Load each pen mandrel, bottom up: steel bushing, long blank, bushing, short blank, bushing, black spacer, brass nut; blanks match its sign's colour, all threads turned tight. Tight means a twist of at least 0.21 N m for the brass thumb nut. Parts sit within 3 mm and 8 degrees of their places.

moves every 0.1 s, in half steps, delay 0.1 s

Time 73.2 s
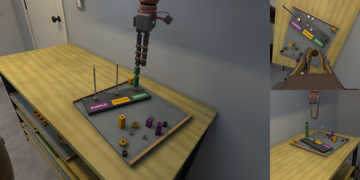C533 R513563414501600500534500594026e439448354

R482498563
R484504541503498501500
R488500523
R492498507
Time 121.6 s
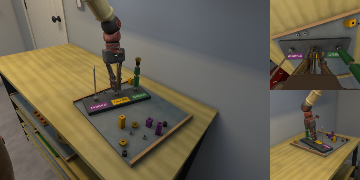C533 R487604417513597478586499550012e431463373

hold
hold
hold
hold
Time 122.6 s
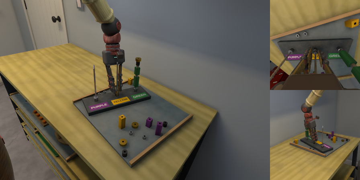C533 R486605417513597478587500550023e431464373

hold
hold
R499476498
R499456498
R501438497504500500500
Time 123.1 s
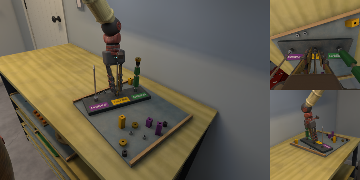C533 R487604416512597478587500550023e431464373

R502438487510500506500
R516452466524502514500
R530470442537500521500
R538488420530498517500
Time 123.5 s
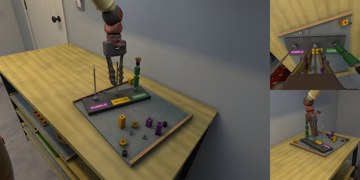C533 R488593414509599486587500550023e430454365

R535494407517494509506
R522500396506488503500
R513500388503482501500
R507500384500482500500
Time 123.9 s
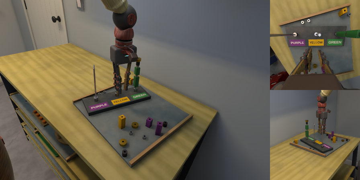C533 R495592396500600501584499554023e436449350

R507500389497484499500
R507506405497488499500
R505512426
R503516455
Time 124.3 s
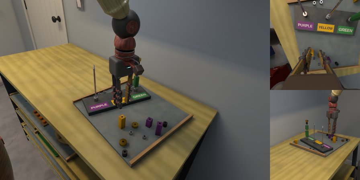C533 R497593374500600501578499563029e437445339

R499514478
R497508490
hold
hold
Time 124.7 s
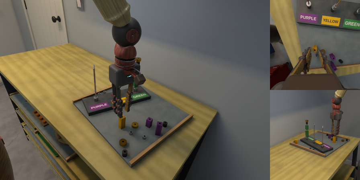C533 R498596368500600501577500563029e439446337

hold
R497498499
hold
R497498502
R497498502
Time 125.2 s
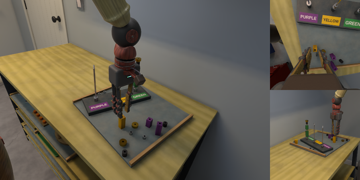C533 R498596368500600500577500563029e439446337

hold
hold
hold
R496508497500498500500
R495522498500496500500
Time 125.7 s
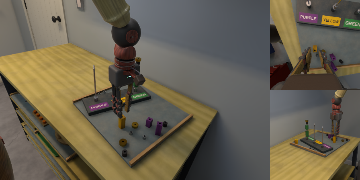C533 R497597368500600500577500563029e439446337

R495540498
R498546501
R500542500
R497532499500500500485
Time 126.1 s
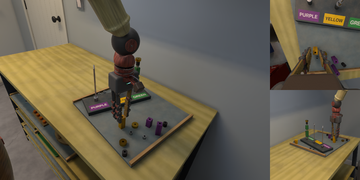C533 R497604368500600500576500565029e442451339

R496518497
R495510498
R497502499
hold
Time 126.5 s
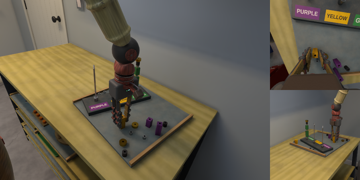C533 R497609368500600500576500565028e445454340

hold
hold
hold
R497496499500500500494
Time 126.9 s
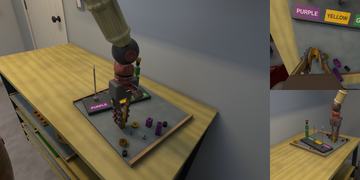C533 R497610368500600500576500565019e445455340

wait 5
R497494499
hold
hold
hold
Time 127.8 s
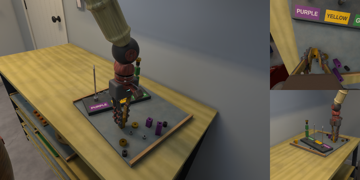C533 R497609368500600500576500565019e445454340

R497478502
R497456506
R496426521
R490410535
R491400553500504500500
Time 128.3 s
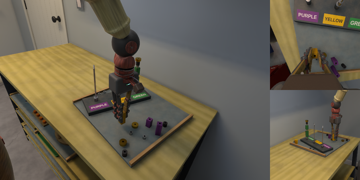C533 R497602370500600500576500565019e441450339

R491402562500508500500
R491406567500510500500
R491406567500510500500
R489406566501510502500
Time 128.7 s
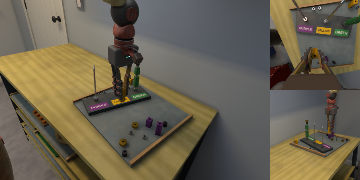C533 R495583382501600500579499561019e432441340

R489406566501512502500
R489412566502512499500
R487422567500510500500
R480442571500508500500
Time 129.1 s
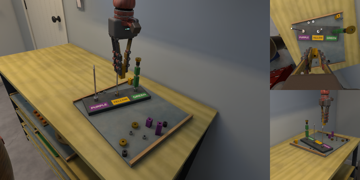C533 R493565395501600500584499555019e425435342

R477462574501506502500
R473486567501504502500
R478496556
R483504535502502499500
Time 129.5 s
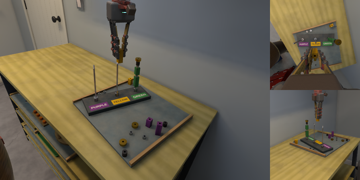C533 R489557410500600500586500551019e423435348

R488502520
hold
hold
hold
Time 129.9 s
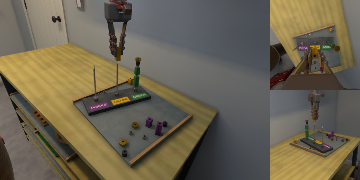C533 R487558415501600500587499550019e422436350

hold
hold
hold
R497498499
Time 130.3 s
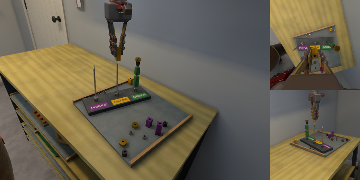C533 R487558415501600500586499550019e422436350

R499500498499500503500
R499504498
R500506500499500503500
R499508498
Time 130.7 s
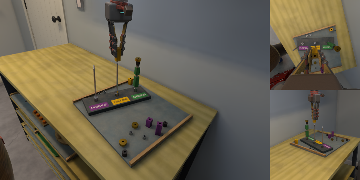C533 R487558415499600500586501550019e423437351

R499508498
R498508497
R496508497
R496508497
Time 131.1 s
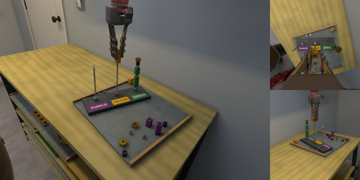C533 R487561415499600500586501550019e424438352

R497506499
R499506498
R499506498
R499506498
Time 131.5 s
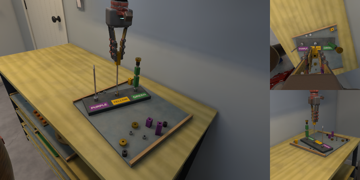C533 R487563415499600500586501550019e424439352

hold
hold
hold
R496512497
R497530499
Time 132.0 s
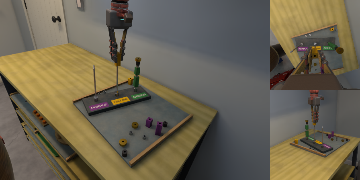C533 R487564415499600500586501550019e425439352

R497554499
R499568498
R498578497
R498576497
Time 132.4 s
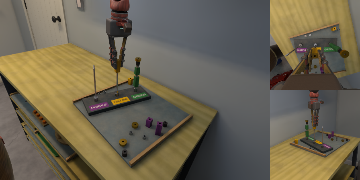C533 R487574416498600499586502550019e428444355

R498572497
R496568497
R496554497
R496540497
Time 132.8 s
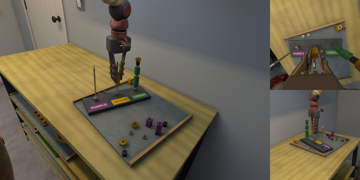C533 R487589415499600500586501550019e432451360

R499522498
R498514497500500500510
hold
hold
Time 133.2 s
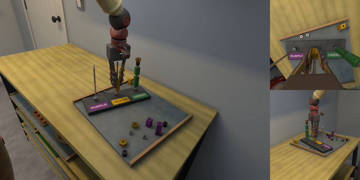C533 R487596415499600500586501550019e434455361

hold
hold
hold
R498496501
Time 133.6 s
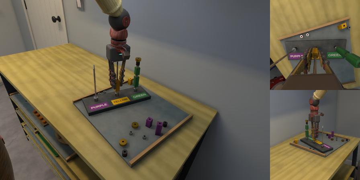C533 R487597415499600500586501550029e434455361

hold
hold
hold
R508494482
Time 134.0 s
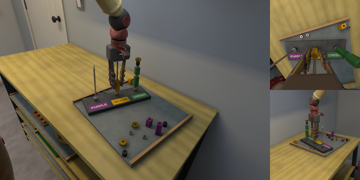C533 R487597415499600500586501550029e434455362

R516490463
R526486440
R527486421500500500494
R521488402500502500500
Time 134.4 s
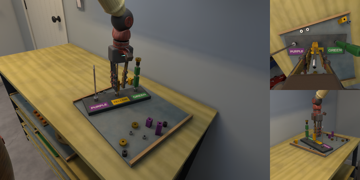C533 R491595407499600500586501550029e435453358

R511494391500504500500
R513498388499508498500
R526502390499512498500
R538504395499512498500
